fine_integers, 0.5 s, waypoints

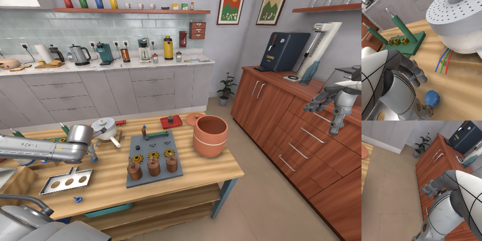R 567 -290 373, 0 0 -100, 100 0 0, 104, tips 9 -10 133, 25 112 135, 7 113 135, -11 113 131. L 381 611 55, 0 -1 -100, -17 -99 1, 45, tips 14 -20 134, 26 -81 136, 6 -82 135, -11 -44 71. Base. Head 18 38. Camera 136 28 609, 75 24 -62, 31 -95 0
56702,-28998,37316,-22188,-22210,31,10370,876,-995,13308,2490,11223,13492,654,11267,13535,-1139,11307,13135,38082,61129,5458,31247,-2711,-4,4493,1358,-2023,13418,2608,-8113,13552,647,-8159,13518,-1064,-4373,7101,0,0,0,3133,6648

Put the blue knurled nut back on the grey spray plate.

56698,-29042,37305,-22185,-22205,13,10370,877,-993,13308,2491,11222,13493,654,11266,13535,-1140,11305,13136,38059,61124,4332,31298,-2719,-29,4273,1402,-2433,13366,2558,-7863,13502,646,-8008,13466,-1066,-4372,7110,0,-2,-4,3128,6648
